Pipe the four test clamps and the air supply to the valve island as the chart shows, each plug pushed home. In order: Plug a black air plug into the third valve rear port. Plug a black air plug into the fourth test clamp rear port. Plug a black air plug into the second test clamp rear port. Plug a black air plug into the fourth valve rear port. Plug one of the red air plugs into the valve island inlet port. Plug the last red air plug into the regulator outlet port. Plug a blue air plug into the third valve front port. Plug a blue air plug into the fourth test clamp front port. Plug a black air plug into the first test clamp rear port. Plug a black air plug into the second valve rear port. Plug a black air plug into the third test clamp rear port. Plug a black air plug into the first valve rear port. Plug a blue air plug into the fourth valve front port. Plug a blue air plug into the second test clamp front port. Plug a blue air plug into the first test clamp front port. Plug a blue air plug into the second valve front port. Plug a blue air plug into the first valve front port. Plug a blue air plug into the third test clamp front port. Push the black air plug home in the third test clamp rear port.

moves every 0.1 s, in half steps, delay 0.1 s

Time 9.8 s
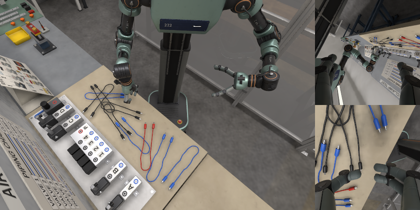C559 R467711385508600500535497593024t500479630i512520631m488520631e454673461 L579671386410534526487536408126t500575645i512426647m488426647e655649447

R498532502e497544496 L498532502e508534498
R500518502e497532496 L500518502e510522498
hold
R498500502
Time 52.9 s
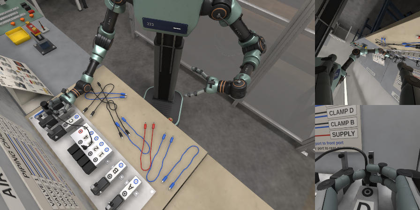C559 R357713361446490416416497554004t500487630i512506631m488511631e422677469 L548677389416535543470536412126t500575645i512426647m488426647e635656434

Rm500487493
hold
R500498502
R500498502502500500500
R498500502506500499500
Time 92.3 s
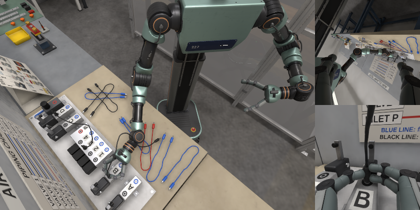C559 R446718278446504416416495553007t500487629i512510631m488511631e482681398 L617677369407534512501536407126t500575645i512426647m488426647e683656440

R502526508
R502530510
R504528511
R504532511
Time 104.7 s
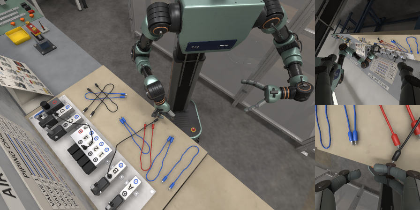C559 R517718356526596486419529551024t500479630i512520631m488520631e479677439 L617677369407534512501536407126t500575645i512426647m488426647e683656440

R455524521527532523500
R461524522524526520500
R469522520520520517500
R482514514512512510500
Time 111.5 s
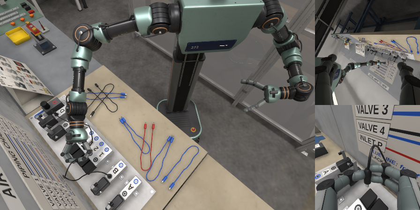C559 R418689288508538408400498491006t500488627i512511630m488511630e426625408 L616677369407535512501536407126t500575645i512426647m488426647e684656440

R465496529481500498500
R457502543479500498500
R446512566476502501500
R445526582476506503500
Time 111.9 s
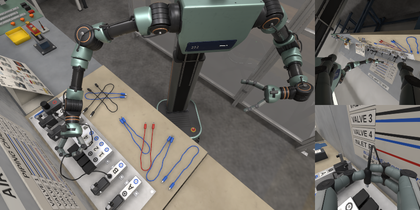C559 R409689294509525404400498491006t500488627i512511630m488511630e427628411 L616677369407535512501536407126t500575645i512426647m488426647e683656440

R454542588480508504500
R473558581485510505500
R493570569489512506500
R510570551495512505500
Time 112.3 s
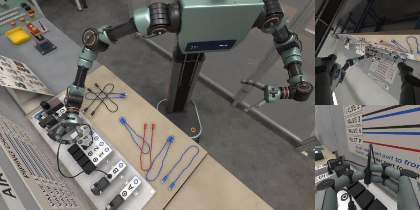C559 R399697311503511401400495496006t500488627i512511630m488511630e431638419 L616677369407535512501536407126t500575645i512426647m488426647e683656440

R519566535498512502500
R516542519
R508516509
hold
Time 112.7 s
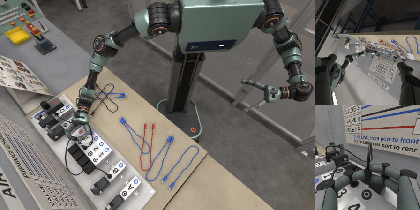C559 R401711319495509400400493504006t500488627i512511630m488511630e438650423 L616677369407535512501536407126t500575645i512426647m488426647e683656440

hold
hold
hold
hold
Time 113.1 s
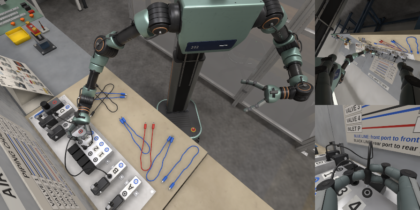C559 R402711319496509400400493504006t500488627i512511630m488511630e438650423 L616677369407535512501536407126t500575645i512426647m488426647e683656440

hold
R500500502
R498504502496502503500
R498508502493502504500
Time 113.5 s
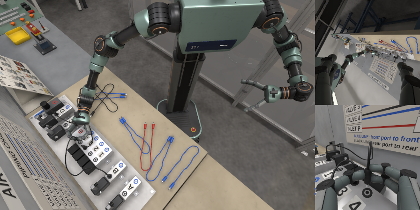C559 R402711319496509400400493504006t500488627i512511630m488511630e438650423 L616677369407535512501536407126t500575645i512426647m488426647e683656440

R500510502493500504500
R502510502496500501500
R502510502
R500510502
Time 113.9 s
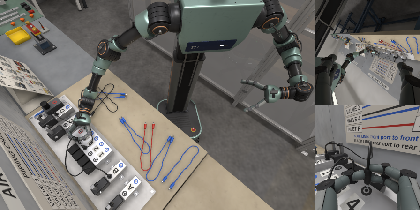C559 R401713319495505400401491505006t500488627i512511630m488511630e442655421 L616677369407535512501536407126t500575645i512426647m488426647e683656440

R500510502
R500508502
R500508502
R500508502
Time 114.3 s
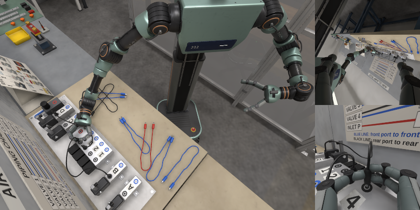C559 R401716319495505400401491505006t500488627i512511630m488511630e443657419 L616677369407535512501536407126t500575645i512426647m488426647e683656440

R502508502
R500512502
R501514504
R499514506
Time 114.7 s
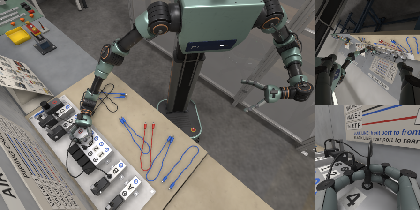C559 R402717319495504400401491505006t500488627i512511630m488511631e445659417 L616677369407535512501536407126t500575645i512426647m488426647e683656440

R500514508
R500518510
R500522512
R501526514
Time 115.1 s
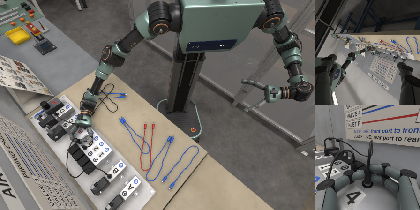C559 R402718319495505400401491504006t500488627i512511630m488512631e446660416 L617677369407534512501536407126t500575645i512426647m488426647e683656440

R499528516
R500532518
R500534520
R494504499500500500500
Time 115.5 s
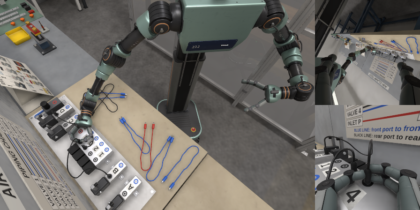C559 R402719319495507400401491504006t500488627i512511630m488512631e446661415 L617677369407534512501536407126t500575645i512426647m488426647e683656440

hold
R494502501
hold
hold
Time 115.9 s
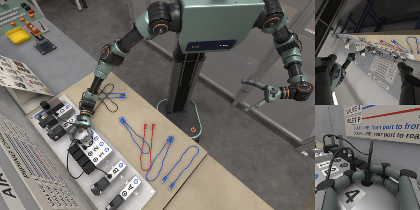C559 R401720319496510401400491503006t500488627i512511630m488511631e445659417 L616677369407534512501536407126t500575645i512426647m488426647e683656440

hold
R499496504
R503492506
Rt500511494i500490494m500490494
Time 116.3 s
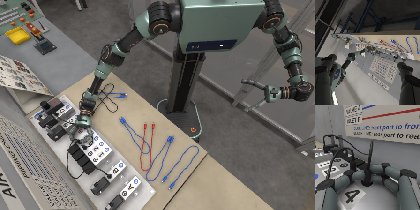C559 R401720319496510401400491504006t500488627i512511630m488511631e445659417 L617677369407534512501536407126t500575645i512426647m488426647e683656440

Rt500500499i500500498m500500498
Rt500492502i500508500m500508500
Rt500491502i500509500m500509500 L503500504
Rt500491503i500508501m500509500
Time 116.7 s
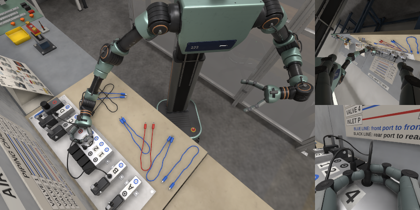C559 R402719319496509400400491504011t500486628i512513630m488514630e444659418 L616677369407535512501536407126t500575645i512426647m488426647e683656440

Rt500496501i500504500m500504500
Rt500498500i500501500m500501500
Rm500499500
hold
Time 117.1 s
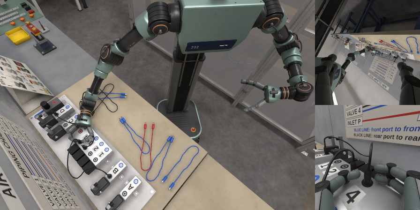C559 R402719319495508400401491504026t500478630i512520631m488521631e445659418 L616677369407535512501536407126t500575645i512426647m488426647e683656440

hold
Rt500501500
hold
R500498502498500498500t500503500i500498500m500498500
R498500502501502494500t500503499i500497499m500497499
R498502502502502491500t500502500i500498500m500498500
R498502502t500503498i500497499m500497499
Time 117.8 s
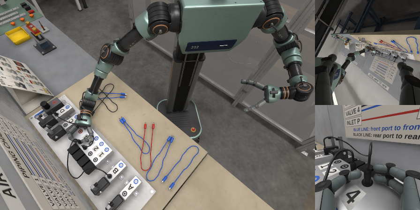C559 R401719319495509401400493504021t500480629i512518630m488518630e444659418 L616677369407535512501536407126t500575645i512426647m488426647e683656440

R498500502500500498500t500499500i500500501m500500501
Rt500500501
Rt500499501
Rt500503501i500496500m500496500
Rt500505500i500495500m500495500
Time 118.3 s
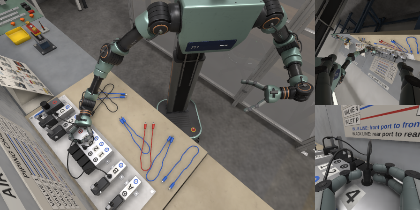C559 R401719319495510401400495504020t500481629i512518631m488518631e444658418 L616677369407535512501536407126t500575645i512426647m488426647e683656440

Rt500505500i500495500m500495500
Rt500504500i500495500m500495500
Rt500498500i500495500m500495500
R500498502i500495500m500499500
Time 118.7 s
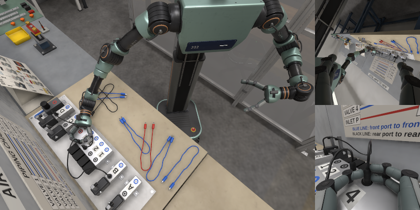C559 R401719319495510401400495504010t500485630i512512631m488513631e444658418 L616677369407535512501536407126t500575645i512426647m488426647e683656440

Rt500503498i500497498m500496498
Rt500513493i500492494m500491494
Rt500519488i500487491m500485491
Rt500519487i500485491m500484490
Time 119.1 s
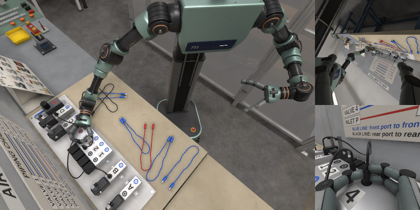C559 R401719319495510401400495504007t500486629i512509630m488511631e444658418 L616677369407535512501536407126t500575645i512426647m488426647e683656440

Rt500518488
hold
Rt500518488
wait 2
R501500504
R501506504
R501510506
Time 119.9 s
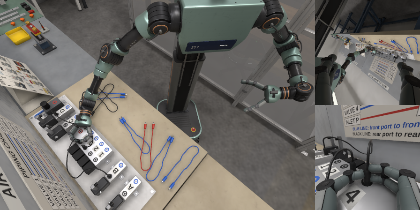C559 R401719319495510401400495504006t500487629i512509630m488511630e444658418 L616677369407535512501536407126t500575645i512426647m488426647e683656440

R500514508
R500518510
R500522512
R501526514
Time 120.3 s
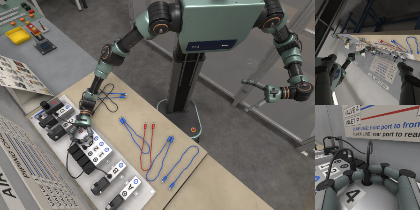C559 R401719319496509401400495504006t500487629i512509630m488511630e445659416 L617677369407534512501536407126t500575645i512426647m488426647e683656440

R499532516
R499536516
R496504499500500500500
R496502501
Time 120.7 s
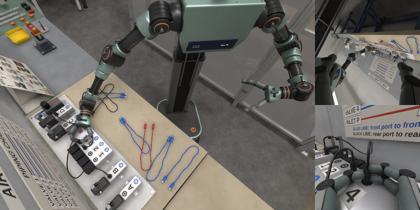C559 R401720319496509401400494504006t500487629i512510630m488511631e446660415 L617677369407534512501536407126t500575645i512426647m488426647e683656440

R496504501496502499500
hold
hold
hold
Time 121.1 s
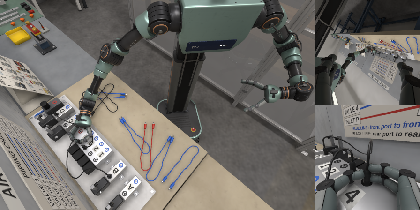C559 R401719319495510401400495504006t500487629i512509630m488511630e444659417 L617677369407534512501536407126t500575645i512426647m488426647e683656440

R498502500500500500500
hold
hold
hold
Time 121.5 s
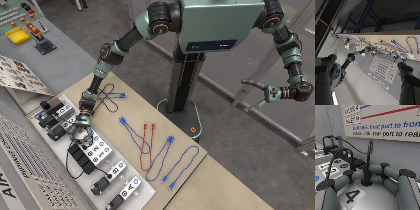C559 R401719319496511401400495504006t500487629i512509630m488511630e444658418 L617677369407534512501536407126t500575645i512426647m488426647e683656440

Rm500484491
Rt500515490i500487492m500486492
Rt500506496i500497497m500496497
Rt500495501i500507500m500506500
Rt500492501i500510500m500509500
Rt500492502i500511501m500510500
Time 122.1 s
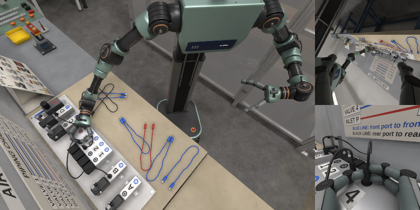C559 R401719319495511401400495504009t500485629i512511630m488512630e444658417 L617677369407534512501536407126t500575645i512426647m488426647e683656440

Rt500493501i500507501m500506501
Rt500498500i500502500m500502500
Rt500501499
hold
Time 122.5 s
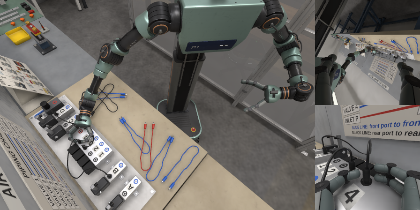C559 R401720319495511401400495504025t500478629i512520630m488520631e444658418 L616677369407534512501536407126t500575645i512426647m488426647e683656440

hold
R501498504
R503498524496500499500
R504496550
R506484574
R508470590
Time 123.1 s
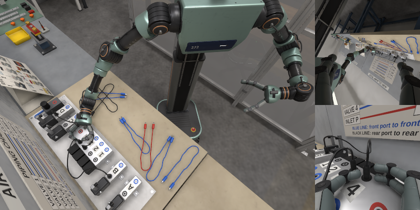C559 R401720323495511401400495505024t500479629i512520630m488520630e443657421 L616677369407535512501536407126t500575645i512426647m488426647e683656440

R507460597
R510456594496498503500
R524462571495494507500
R543474541494488511500
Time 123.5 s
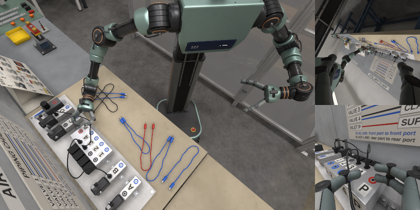C559 R402713343495510401400495504024t500479629i512520630m488520630e435641434 L616677369407535512501536407126t500575645i512426647m488426647e683656440

R569486511489480518500
R590494491485474525500
R603498484481474530500
R608498487480474532500
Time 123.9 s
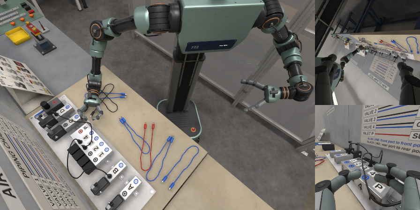C559 R416709347507503400402482493024t500479629i512520630m488520630e435639438 L616677369407535512501536407126t500575645i512426647m488426647e683656440

R611498495480474532500
R610500499478474535500
R607500505478474535500
R608500509477474537500
